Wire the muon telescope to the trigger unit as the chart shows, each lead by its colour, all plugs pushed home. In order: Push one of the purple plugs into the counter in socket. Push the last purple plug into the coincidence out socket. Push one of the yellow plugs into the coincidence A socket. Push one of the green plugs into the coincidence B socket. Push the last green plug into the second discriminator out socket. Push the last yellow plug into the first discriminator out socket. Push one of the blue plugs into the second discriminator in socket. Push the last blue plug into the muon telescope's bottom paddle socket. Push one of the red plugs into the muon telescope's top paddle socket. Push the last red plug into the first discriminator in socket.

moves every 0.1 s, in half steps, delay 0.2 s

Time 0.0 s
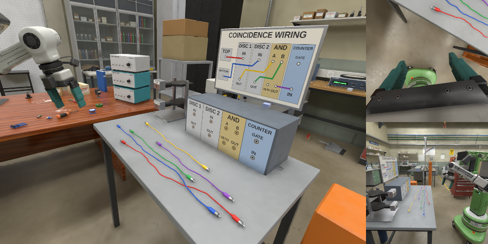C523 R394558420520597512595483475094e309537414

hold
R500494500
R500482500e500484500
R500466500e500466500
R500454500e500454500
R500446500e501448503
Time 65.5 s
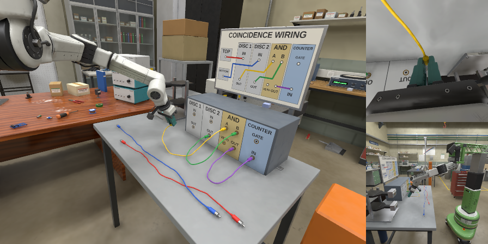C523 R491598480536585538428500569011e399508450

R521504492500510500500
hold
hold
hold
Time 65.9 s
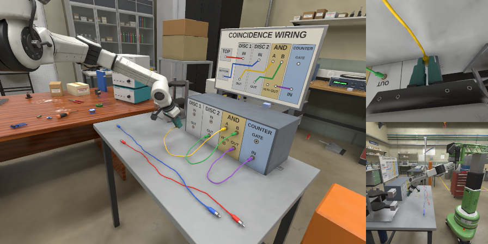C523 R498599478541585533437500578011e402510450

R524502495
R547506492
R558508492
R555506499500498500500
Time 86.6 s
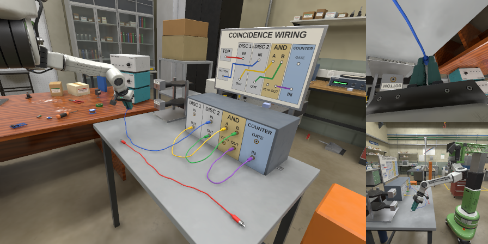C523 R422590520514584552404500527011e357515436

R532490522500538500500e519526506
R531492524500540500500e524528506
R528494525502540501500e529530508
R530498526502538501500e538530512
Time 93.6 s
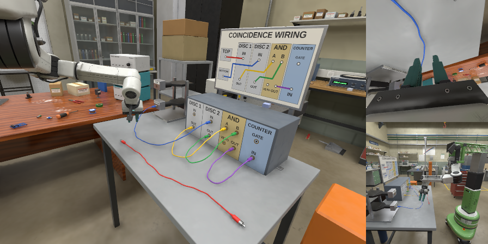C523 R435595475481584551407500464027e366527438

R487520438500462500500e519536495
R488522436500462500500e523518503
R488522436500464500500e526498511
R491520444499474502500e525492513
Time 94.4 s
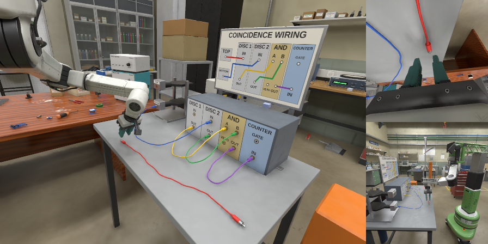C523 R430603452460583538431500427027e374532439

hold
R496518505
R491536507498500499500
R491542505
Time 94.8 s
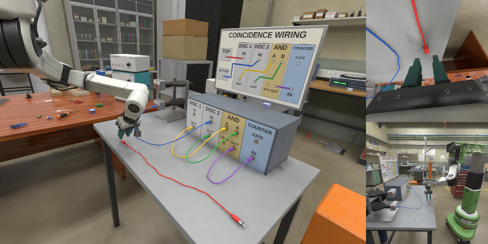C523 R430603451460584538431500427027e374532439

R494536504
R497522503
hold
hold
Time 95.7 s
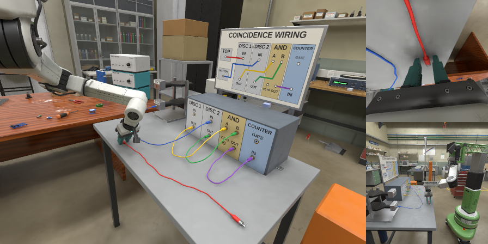C523 R429612453461584537431500427019e373536437

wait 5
R498500499
hold
hold
hold
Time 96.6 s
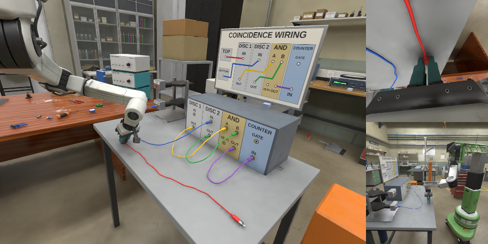C523 R429612453460584537431500427011e373536437

R507478509500504500500e504478510
R516454520500512500500
R522438529500524500500
R524436530500534500500
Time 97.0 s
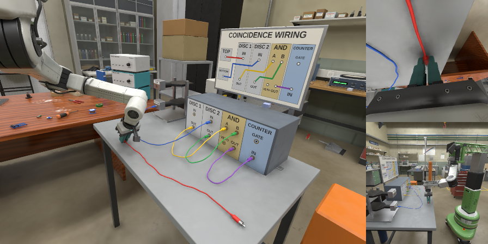C523 R430607455462584539428500430011e374532439

R525436534500538500500
R525440534500540500500e493436512
R523444538500540500500
R523446538500540500500e480454500
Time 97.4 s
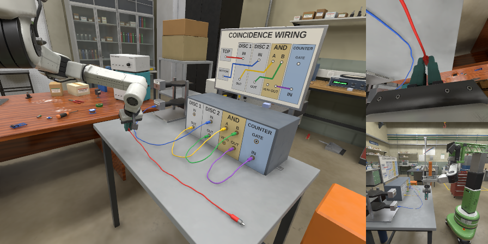C523 R435594462473584547413500451011e372520442

R521450542500540500500e473474493
R522452544500540500500e467496486
R522454546500538500500e465502485
R522456546501538498500e468504484
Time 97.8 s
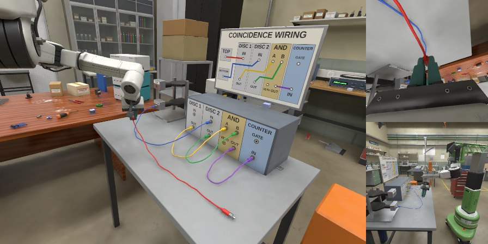C523 R440583470488584553402499479011e367514441

R522458546503540499500e469504485
R520458545502540501500e477498488
R520458545500540500500e481506488
R520456545500540500500e481500490
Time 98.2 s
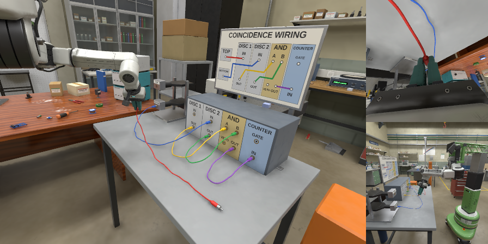C523 R445574480503584554400499507011e361514438

R520458545500540500500e485492494
R521458548500540500500e491498496
R518458549501540498500e493510495
R518460549501540498500e501510498
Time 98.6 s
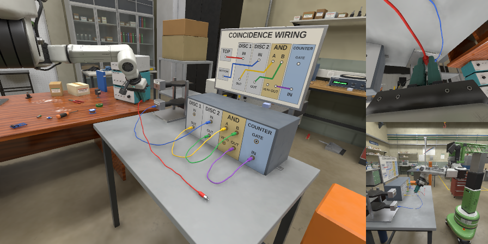C523 R449565490519584551406499535011e359513437

R517464553502540501500e507496505
R515468556500540500500
R511474561500540500500
R508480564500538500500
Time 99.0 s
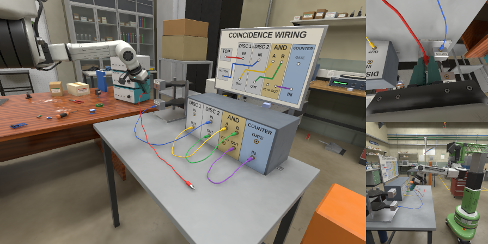C523 R452558501533584543420500561011e360514438

R502494557502530501500
R498502545503518499500
R498504525503508499500
hold
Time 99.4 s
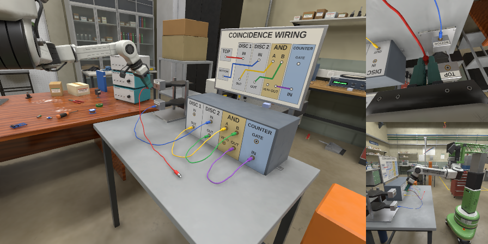C523 R453556513541584535435500576011e365516440

hold
R498500499
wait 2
R498502521
R495504543
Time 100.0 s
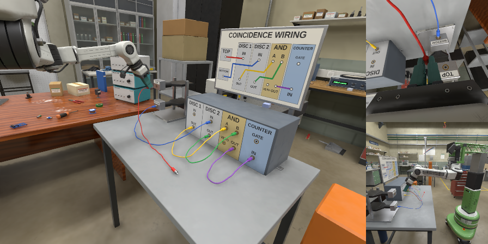C523 R453556514542584535436500577011e366516440

R494506556e533496514
R495506557500502500500e541494517
R503504554e545496517
R512504544500500500500e544498514
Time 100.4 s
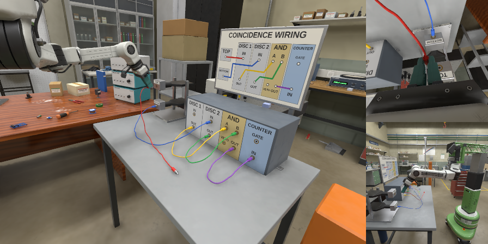C523 R452557523542584535436500577011e373516443

R515500530e538492514
R516498520e530494511
R518500514503500499500
R515500515
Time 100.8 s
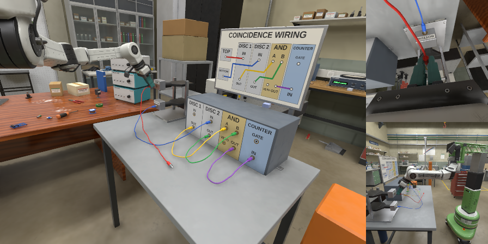C523 R454558532542584534437500577011e381515446

R519502517503498497500
R522502520504498495500
hold
hold
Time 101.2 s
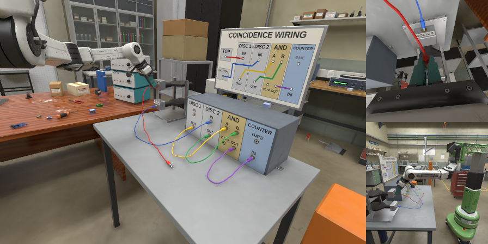C523 R457558533543584534437501578011e384515447

hold
hold
hold
hold
R517502516
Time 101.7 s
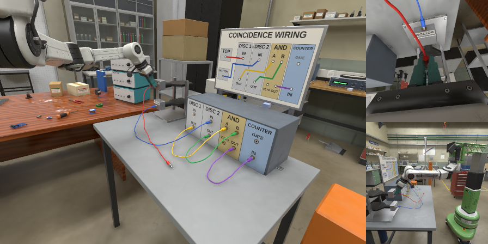C523 R457558533543584533437501578011e384515447

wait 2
R512502512
R506500507505498498500
R500500504504500502500
R497498501502500501500
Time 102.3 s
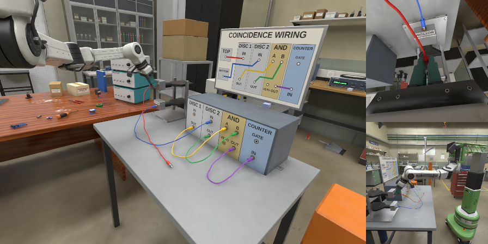C523 R457558533543584534437501577011e384515447

hold
hold
R500498500500500500510
R498498499500500500509
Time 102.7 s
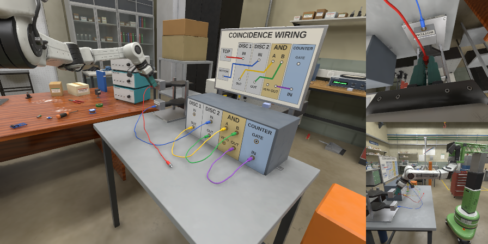C523 R457558533542584534437500578011e384515447

hold
hold
hold
R500500500
hold
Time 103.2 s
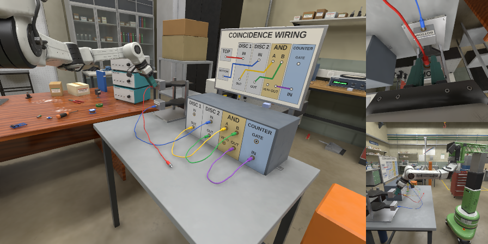C523 R456558533542584534437500578020e383515446

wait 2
R485484483
R471468461
R468468432500512500500e421492475
R483484408500526500503
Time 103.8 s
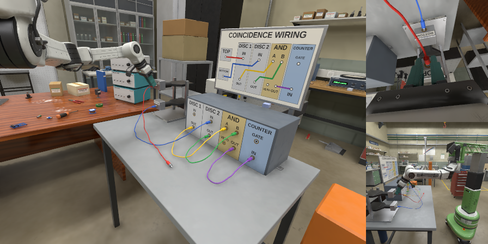C523 R453555530542584534437500577020e378514445

R504508399499534502500
R521528400499538502500
R532540403497540501500
R535544408498538499505e487536486
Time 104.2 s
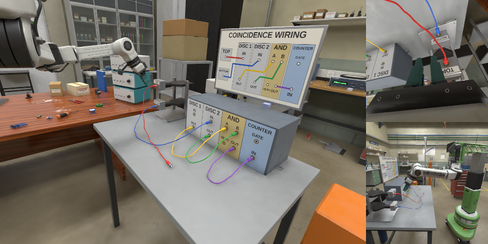C523 R453555510548584525455499589020e365518440

R536542411498538499500
R532542414500538500500
R532540414499540502500
R531540416499538502500
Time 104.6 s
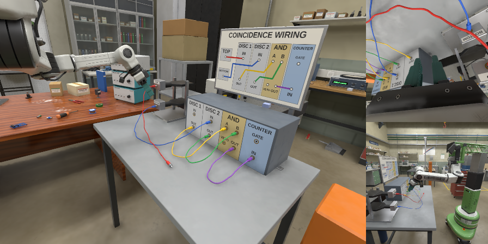C523 R460564492553584511481499598025e363526437

R533538416498538499500e509526495
R531540417498538499503
R529538417500538500500
R529538417499538502500
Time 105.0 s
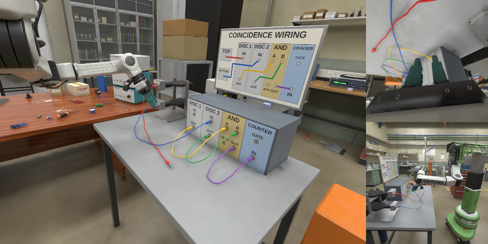C523 R466573474553585496509500600025e365532435

R530538419499538502500
R531540417500538500500e522522500
R529540417500538500500
R527538416500538500500
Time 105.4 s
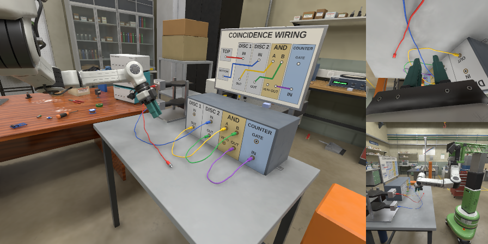C523 R473581457549585481536500593028e368538434

R529540417500538500500
R530540415500536500500
R529542412499536502500e538518503
R529542412499538502500e542516505
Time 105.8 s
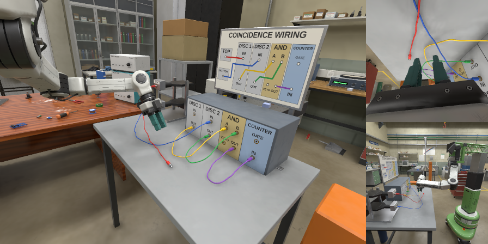C523 R479590439542585469560500580028e375543434

R529544410500538500500e547520502
R530544413500536500500e549524501
R524536428500526500500e541520500
R518526447500514500500
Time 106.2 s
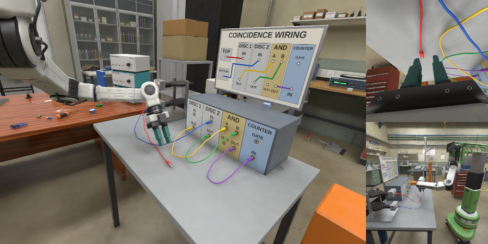C523 R485599420532585459579500561028e384547435

R510512472500506500500
hold
hold
hold
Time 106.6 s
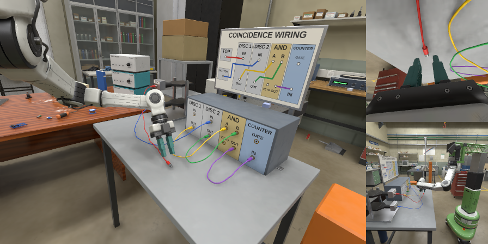C523 R488603413529585456583500555028e388549435

R502518494
R505536489501500498500
R505542487
R505536493
R502522496
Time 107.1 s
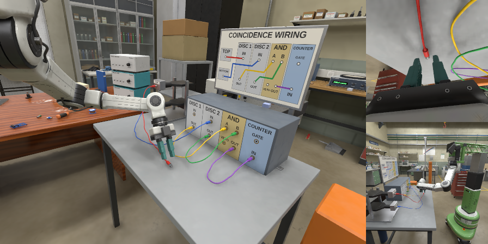C523 R488608411529585456583500555028e389553433

R501508498
hold
R500500500500500500472
hold
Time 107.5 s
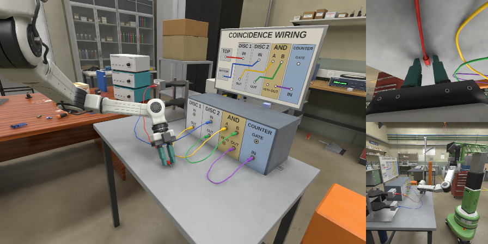C523 R489612411529585456583500555028e389554432

hold
hold
hold
hold
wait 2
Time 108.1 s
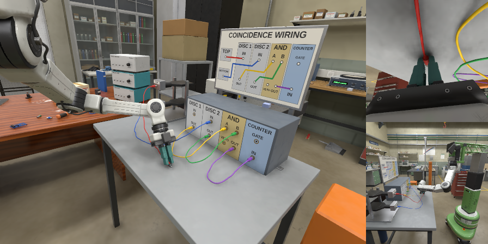C523 R489612411529585456583500555011e389554432

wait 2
R502478505500494500500
R506456511500488500500
R508446517500476500500e488476512
R510448517500466500500
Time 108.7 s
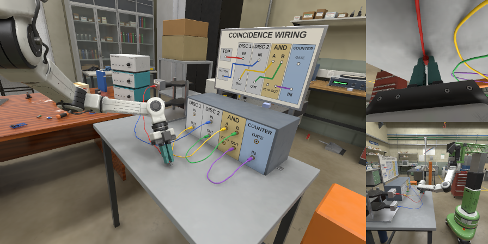C523 R489607412531585458581500559011e389553432

R512450523500462500500
R514454528500462500500
R517460531500462500500
R516464533500462500500
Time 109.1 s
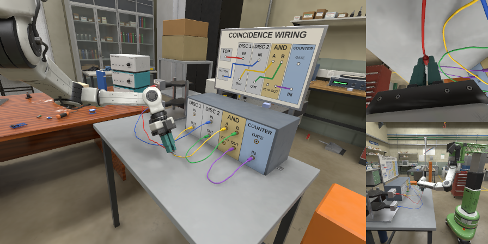C523 R492597417541585467563500578011e385549434

R517468536500460500500
R519472538500460500500
R520476541500462500500e505486509
R521478544500462500500e509486510
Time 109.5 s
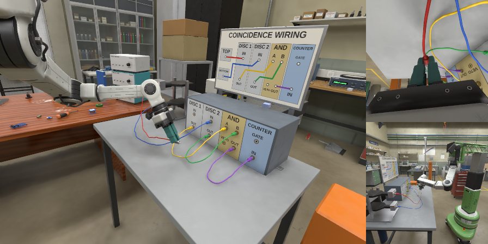C523 R495590424548585480538500592011e385547435

R521478544500460500500e509488510
R519480543501460498500
R519480543502460501500
R519480543500462500500
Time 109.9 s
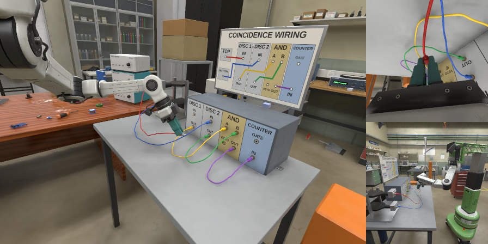C523 R500586433552585494511500599011e387545437

R518482545500462500500
R515482546500460500500
R517484546502460501500
R515486547502460501500
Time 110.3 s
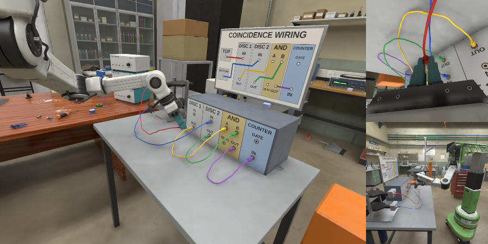C523 R503582443551585509482500598011e391543439

R514486549500462500500e527486509
R513488551500462500500e528486510
R512492553500462500500e529490508
R511498555501462498500e531494504
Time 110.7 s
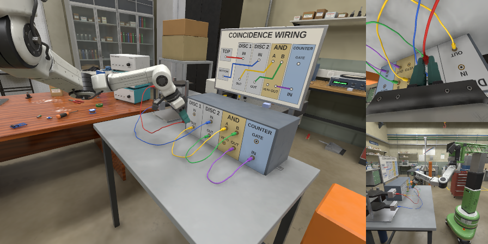C523 R507579453546586523455500589011e397541441

R507500551503470499500
R505504539502482501500
R503504523500492500500
hold
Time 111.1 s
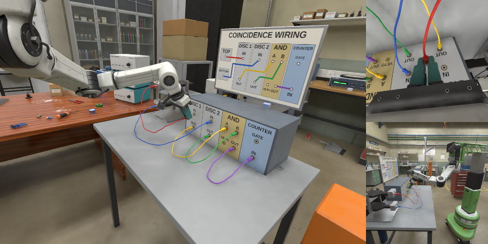C523 R508580464540585533437499578011e402540441

hold
hold
hold
hold
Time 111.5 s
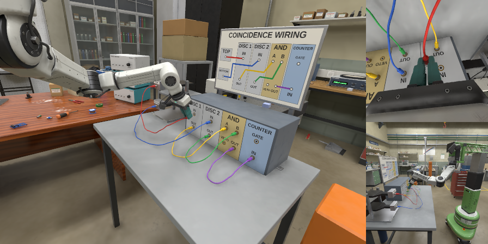C523 R509580465540585533436500577011e403540441

hold
hold
hold
hold
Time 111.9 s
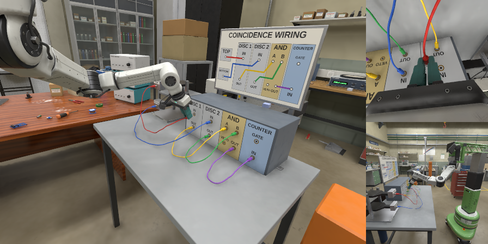C523 R509580465540585533437500577011e403540441

R499502523
R499506548
R504508558
R510508554
R514504539
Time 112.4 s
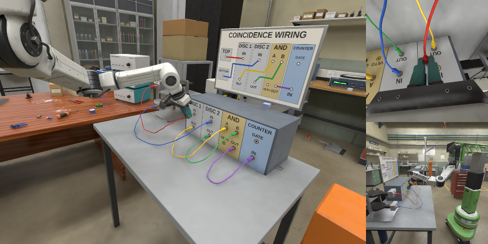C523 R509581471540585533437500577011e403540441

R518500523
R520498515
R517500516503498499500
R518500514504500495500
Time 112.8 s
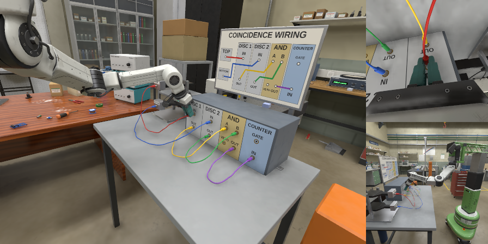C523 R512582478540585533437500577011e408538442

R521502518
R519500517504500495500
hold
hold
